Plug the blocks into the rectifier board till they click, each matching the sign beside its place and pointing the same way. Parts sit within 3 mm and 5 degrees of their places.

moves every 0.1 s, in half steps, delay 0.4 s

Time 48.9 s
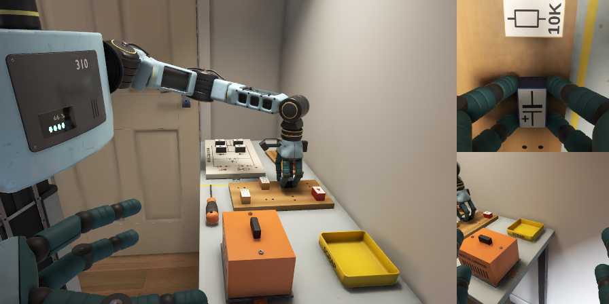C522 R481545296581517555556502417112t519434631i519566631m481566631r481434631e395583308 L545599440500600500491500600020t519517631i519481631m481482632r481518631e478535477

L479410523t500477489
L458402548
L435416579
L415442602
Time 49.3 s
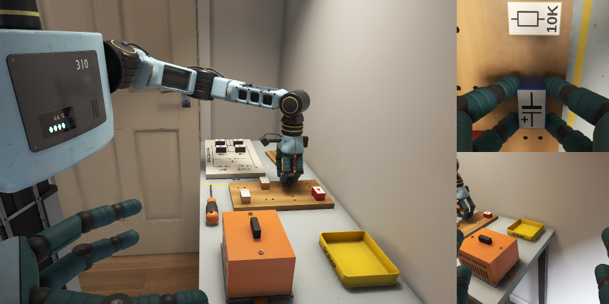C522 R481545296581517555556502417112t519434631i519566631m481566631r481434631e395583308 L544592440500600500491500600017t519516630i519482631m481483631r481516630e478533478

L405466617
L401484621
L398496622
L398506622501502503500
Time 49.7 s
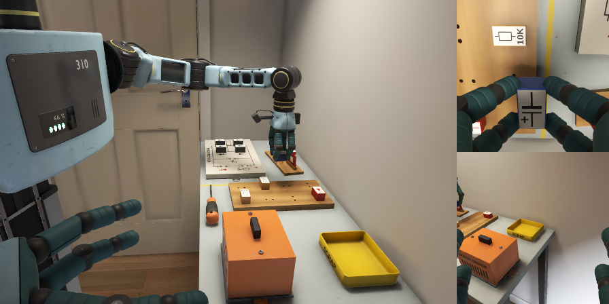C522 R481545296581517556556502417112t519434631i519566631m481566631r481434631e395583308 L535578451501600500491500600017t519516630i519482631m481483631r481516630e468526489

L399518620
L404534614e400444512
L425558589e429464505
L450576559
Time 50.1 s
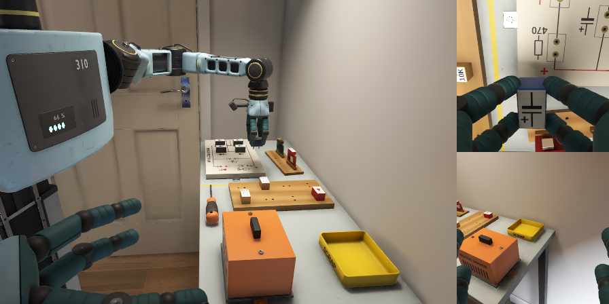C522 R481544296581517556556502417112t519434631i519566631m481566631r481434631e395583308 L519576473501600500491500600017t519516630i519482631m481483631r481516630e447515499

L473574529
L487556511
L495530502
hold
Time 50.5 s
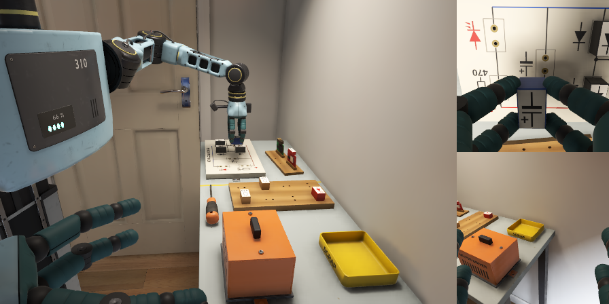C522 R481544296581517556556502417112t519434631i519566631m481566631r481434631e395583308 L505585489500600500492500600017t519516630i519482631m481483631r481516630e433507501

hold
hold
hold
hold
